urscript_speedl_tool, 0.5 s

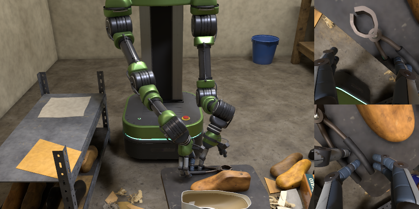R 116 840 1026, 13 97 -19, -49 -10 -86, 28, tips 0 -23 145, 12 22 147, -12 22 147. L 221 837 1095, 6 100 2, -79 6 -61, 126, tips 0 75 146, 12 -74 147, -12 -74 147. Camera 1129, -1 45 89, 100 2 0

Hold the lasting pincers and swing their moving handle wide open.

speedl(in_tool([0.001, -0.001, 0.001, 0.00, 0.00, 0.00]), a=5) # right
rq_move(198) # right
set_thumb([0.000, 0.000, 0.000]) # right
set_index([0.000, 0.000, 0.000]) # right
set_middle([0.000, 0.000, 0.000]) # right
speedl(in_tool([0.000, 0.000, 0.001, 0.00, 0.00, 0.00]), a=5) # left
rq_move(0) # left
set_thumb([0.000, 0.000, 0.000]) # left
set_index([0.000, 0.000, 0.000]) # left
set_middle([0.000, 0.000, 0.000]) # left
